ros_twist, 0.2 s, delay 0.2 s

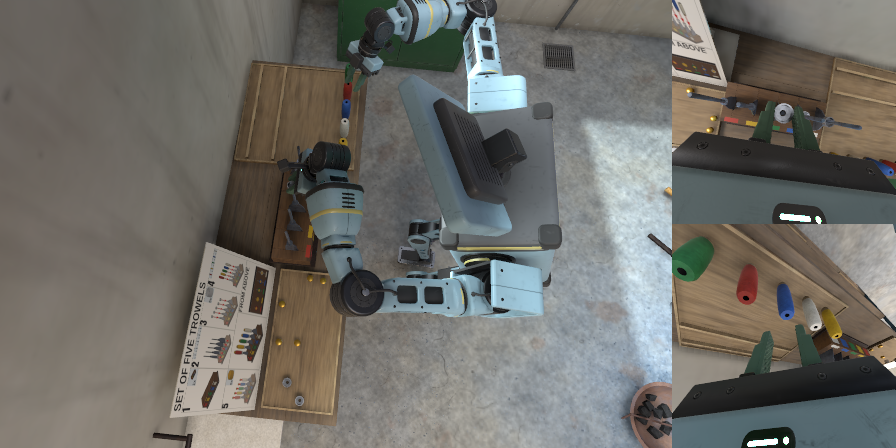R 435 -415 178, 29 30 -91, -72 69 0, 32. L 567 7 282, 50 0 -87, 0 -100 1, 25. Base. Camera 425 428 1282, 1 -31 -95, -99 -11 2

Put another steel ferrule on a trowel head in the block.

right_twist: {linear: {x: 0.000, y: 0.000, z: 0.000}, angular: {x: 0.00, y: 0.00, z: 0.00}}
right_gripper: {position: 0.032}
left_twist: {linear: {x: 0.001, y: -0.007, z: -0.026}, angular: {x: 0.00, y: 0.00, z: 0.00}}
left_gripper: {position: 0.000}
cmd_vel: {linear: {x: 0.000, y: 0.000}, angular: {z: 0.00}}
